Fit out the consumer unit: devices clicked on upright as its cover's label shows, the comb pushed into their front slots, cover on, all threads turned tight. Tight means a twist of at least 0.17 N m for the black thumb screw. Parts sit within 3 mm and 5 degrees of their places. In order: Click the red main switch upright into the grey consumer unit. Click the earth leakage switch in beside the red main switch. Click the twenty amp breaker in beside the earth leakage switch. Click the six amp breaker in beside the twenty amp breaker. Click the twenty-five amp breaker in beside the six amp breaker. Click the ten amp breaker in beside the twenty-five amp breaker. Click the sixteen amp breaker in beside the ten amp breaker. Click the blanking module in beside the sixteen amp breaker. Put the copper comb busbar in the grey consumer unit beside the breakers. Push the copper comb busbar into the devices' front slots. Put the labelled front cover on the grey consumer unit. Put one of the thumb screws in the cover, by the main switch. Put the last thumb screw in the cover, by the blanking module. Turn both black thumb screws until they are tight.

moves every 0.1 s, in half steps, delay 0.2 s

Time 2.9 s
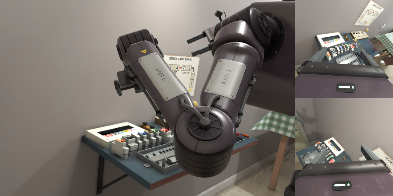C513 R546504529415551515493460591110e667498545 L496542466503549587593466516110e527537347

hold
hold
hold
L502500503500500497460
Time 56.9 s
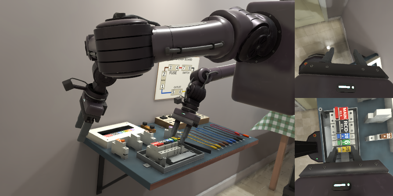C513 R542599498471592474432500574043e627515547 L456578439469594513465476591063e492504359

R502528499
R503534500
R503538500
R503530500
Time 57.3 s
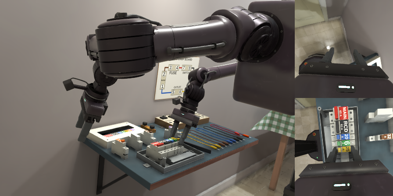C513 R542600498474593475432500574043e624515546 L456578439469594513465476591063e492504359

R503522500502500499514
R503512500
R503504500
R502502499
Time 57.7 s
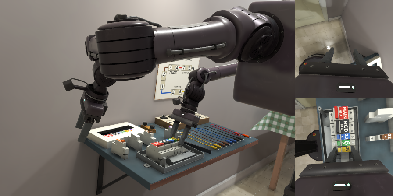C513 R542600498473593475432500573043e625515546 L456578439469594513465476591063e492505359

R502500499
R503496498
R504494499
hold
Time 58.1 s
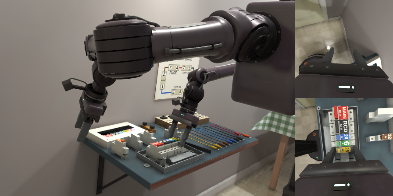C513 R542600498474593475432500574057e624515546 L455578440469594513465476591063e492505359

hold
hold
hold
R503492500
R502480499
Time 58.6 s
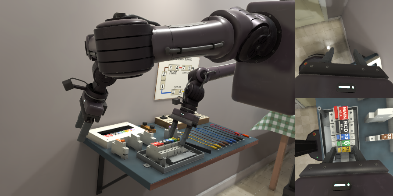C513 R542600498474593475432500573057e624515547 L456578439469594513465476591063e492504359

R496460498
R486446496500500500506
R461452490500498500500
R437468482498496501500
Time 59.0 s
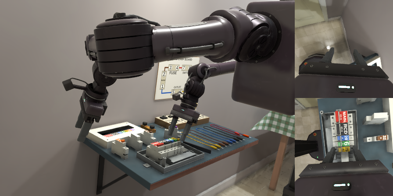C513 R541594498474593475432500573057e624513547 L456578440469594513465476591063e492504359

R413484477498496501500
R398494474500496503500
R391496472500496503500
R391498472500496503500
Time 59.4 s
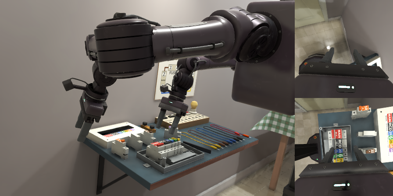C513 R525588494474593474430501572063e611511544 L456578439469594513465476591063e492504359

R391502472500496503500
R396510473500494503500
R412518476
R431522484500498503500
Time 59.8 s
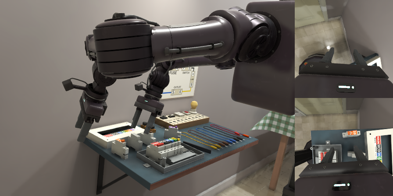C513 R500589488474593472428500569063e590510532 L456578439469594513465476591063e492504359

R460518491500498503500
R482510497
R497504500
hold
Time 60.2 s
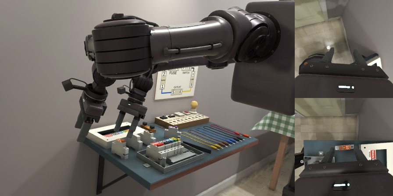C513 R486593484474592471426500567063e576509518 L456578439469594513465476591063e492504359

hold
hold
hold
hold
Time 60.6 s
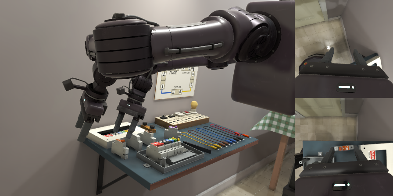C513 R486593484474592471426500568063e576509516 L456578440469594513465476591063e492504359

R506498501
hold
hold
hold
hold
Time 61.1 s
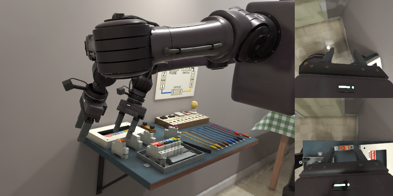C513 R486593484474592471426500568063e576509517 L456578439469594513465476591063e492504359

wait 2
R504504499
R504514499
R504528499
R504538499498500501467
R504532499
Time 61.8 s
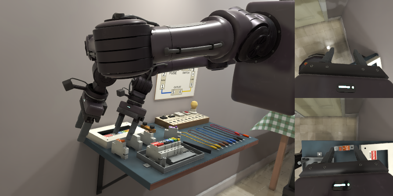C513 R486596484474592471426500567063e576510516 L456578439469594513465476591063e492504359

R504518499
R504506499
hold
hold
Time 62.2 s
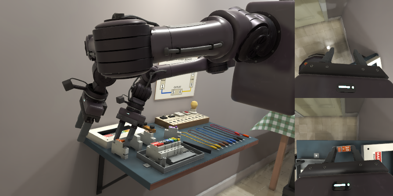C513 R486602484473592471426500567044e576513514 L456578439469594513465476591063e492504359

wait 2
R504492499
R504480499
R503450500
R506424501
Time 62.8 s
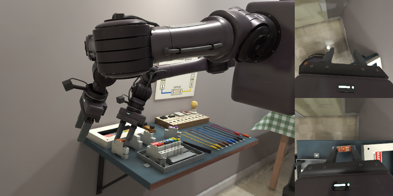C513 R487602484473592471426500568043e576513514 L456578439469594513465476591063e492504359

R512410503
R525410506
R554430516498502501500
R581458525497504502500
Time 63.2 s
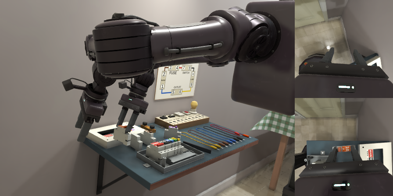C513 R488585484473592471426500568043e577507520 L456578439469594513465476591063e492504359

R603480533497504502500
R616494536496504501500
R620500535494504502500
R621502533495504504500
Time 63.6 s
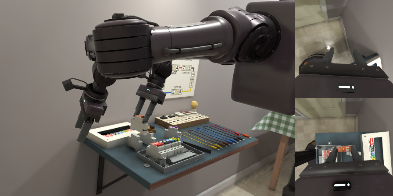C513 R503577489471591471428499569043e592505535 L456578439469594513465476591063e492504359

R620504535497504502500
R617508534497504502500
R603514530497504502500
R584518525496504501500
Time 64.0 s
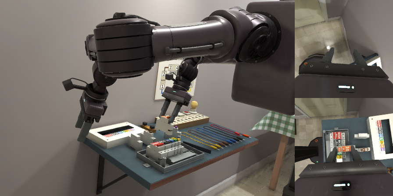C513 R532577498467589469431499572043e619508547 L456578440469594513465476591063e492504359

R554514516
R526508507
R508502504
R503500500
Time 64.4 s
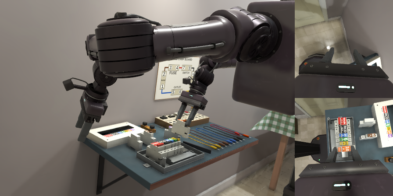C513 R546580503465588468433500574043e639508549 L456578440469594513465476591063e492504359

hold
hold
hold
R503504500
R502514499
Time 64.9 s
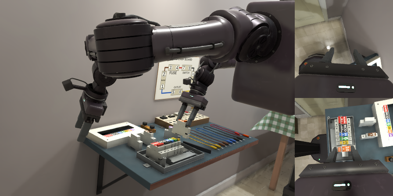C513 R547581503466588468432500574043e640508549 L456578439469594513465476591063e492504359

R499532498500500503500
R498550497
R499558496
R499556496
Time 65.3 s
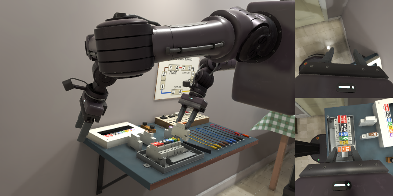C513 R547584503465588468432500574043e640510549 L456578439469594513465476591063e492504359

R500538497
R502520499
R502510499500502500500
R505508496
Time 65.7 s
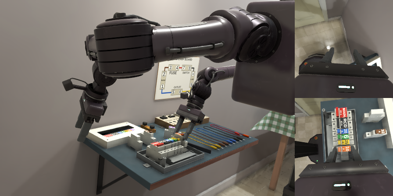C513 R546596502465588468432500574043e639515547 L456578440469594513465476591063e492504359

R506504498
R507502499
R508500504
R507502502
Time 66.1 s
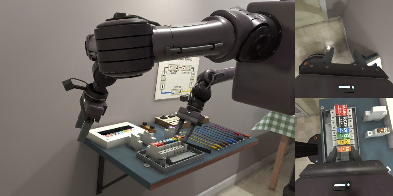C513 R546598502465588468433500574043e639516547 L456578440469594513465476591063e492504359

R502504499505500496500
R499506496508500491500
hold
hold
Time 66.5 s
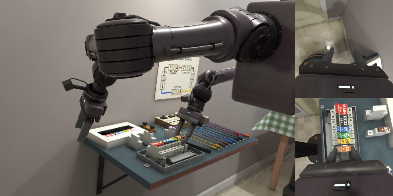C513 R547599502465589469433500574043e638516547 L456578439469594513465476591063e492504359

R503498500
hold
R503500500
R502506499503500498500
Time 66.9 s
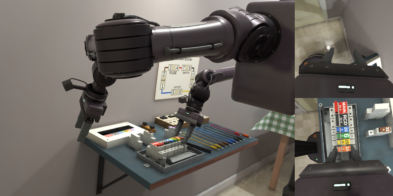C513 R546599502468590471433500574043e636516547 L456578440469594513465476591063e492504359

R499512498505500493500
R499522498
R502530499502500499500
R502536499
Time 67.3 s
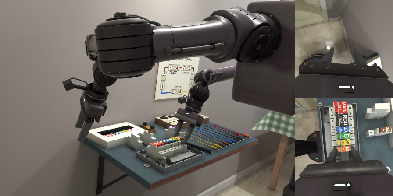C513 R546599501470591473433500574043e633516547 L456578439469594513465476591063e492504359

R503540500
R503532500
R503524500503500498514
R503516500
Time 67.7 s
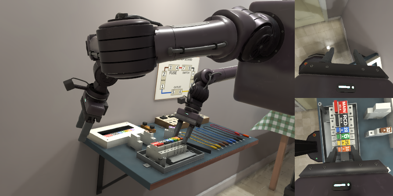C513 R546600501470591472432500574043e633517547 L457578439469594513466476591063e492505359

R503506500
R500500497
R502494496
hold
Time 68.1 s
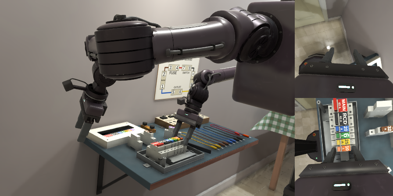C513 R546601502471592473433500574057e633517547 L456578440469594513465476591063e492505359

hold
hold
hold
hold
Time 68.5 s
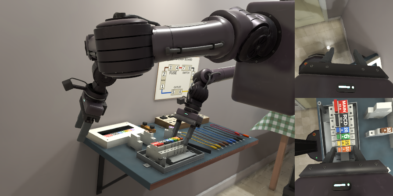C513 R546600501471592474432500574057e633517547 L456578439469594513465476591063e492504359

R502498499
R502496499
R503488500
R504478502
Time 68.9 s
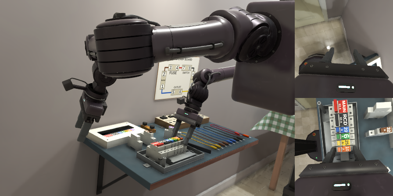C513 R546600501471592474432500574057e633517547 L456578440469594513465476591063e492504359

R503458507503498498500
R504446517507494492506
R502456542516484485500
R503476564525474477500e431450504
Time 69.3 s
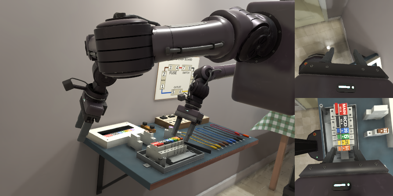C513 R546595502472592474432499573057e633514548 L456578439469594513465476591063e492504359

R502490583536466471500e408430497
R502498598542462469500e400410487
R500500605546462471500e400408475
R500502605547464475500e410420464
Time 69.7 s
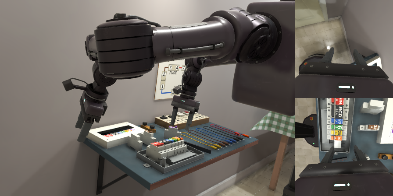C513 R546589515490599488420499560063e619503549 L456578439469594513465476591063e492505359

R500512592545468482500e428456465
R499522575537472488500e449488472
R502522547522482493500e467504481
R502514524512492496500e481512489
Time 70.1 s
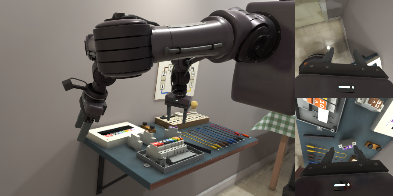C513 R545590537508597522407500536063e601487543 L456578439469594513465476591063e492504359

R502506506504496499500e491506495
Re496504498
hold
hold
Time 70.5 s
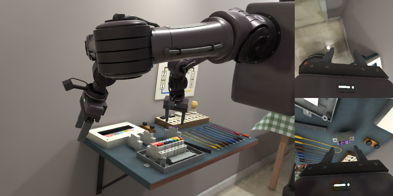C513 R545594544509594533404500527063e597487540 L456578440469594513465476591063e492505359

hold
hold
hold
R503506500
R503516500
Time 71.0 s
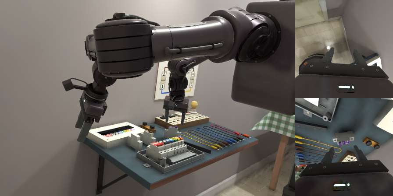C513 R545593544509594533404500527063e597488540 L456578439469594513465476591063e492504359

R502530499
R502540499501500502467
R503534500
R503520500
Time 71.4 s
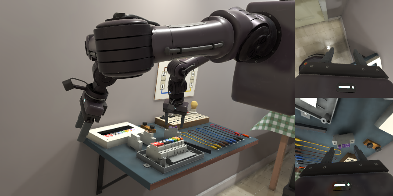C513 R545598543509594533404500527063e596490540 L456578439469594513465476591063e492504359

R502508499
hold
hold
hold
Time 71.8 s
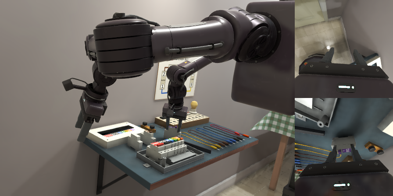C513 R545603544509594534404499527044e595493539 L456578440469594513465476591063e492504359

hold
R503492500
R503480500
R503452500
R503426498
R507410489499504498500
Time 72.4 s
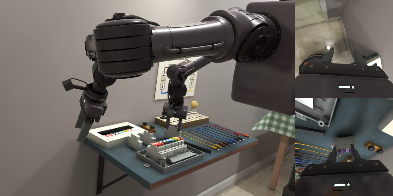C513 R545602544509594534404499527044e595492539 L456578439469594513465476591063e492504359

R508410478497510500500e501432492
R513432452496522501500e483426475
R518458419496534501500e468438464
R522480396494546502500e463454460
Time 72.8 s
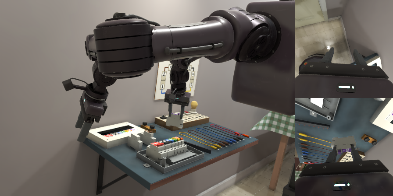C513 R545583541509594532405499530044e598480540 L456578440469594513465476591063e492504359

R526494385493552503500e460472460
R524508396494548505500e469498474
R519516415495538504500e477518488
R513518446497524502500
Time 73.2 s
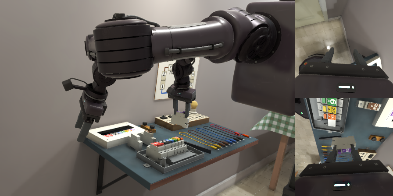C513 R549578520517596524419500558044e591469532 L456578439469594513465476591063e492504359

R509514473497512502500
R504506489
R503500498500502500500
hold
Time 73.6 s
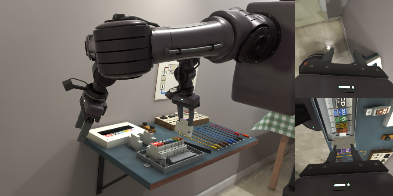C513 R552581507519597518432500573044e588473531 L456578440469594513465476591063e492505359

hold
hold
R503506500
R502514499
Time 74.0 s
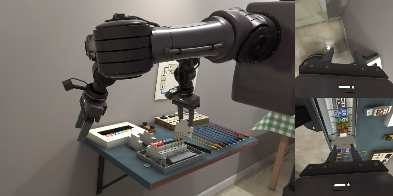C513 R552581507519597518433500574044e588473531 L456578439469594513465476591063e492505359

R499532498
R499550498
R500560497
R500556497
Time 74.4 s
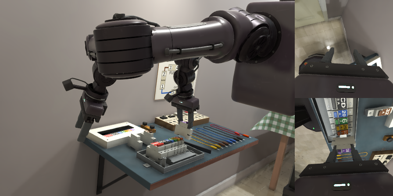C513 R551585507519596518433500574044e586475530 L456578439469594513465476591063e492505359

R500538497
R502520499501500502500
R503512498
R503508498
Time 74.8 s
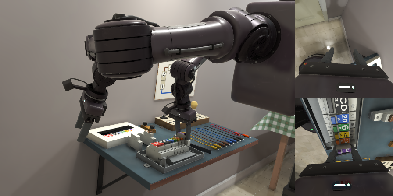C513 R551597506519596518433500574044e583483529 L456578440469594513465476591063e492505359

R506504501
R508502501
R510502503
R507504502
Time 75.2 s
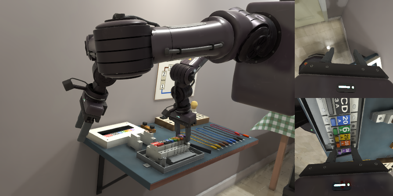C513 R551599506519596518433499574044e583485528 L456578439469594513465476591063e492505359

R503504500505500496500
R500504497508500491500
R500502497
hold
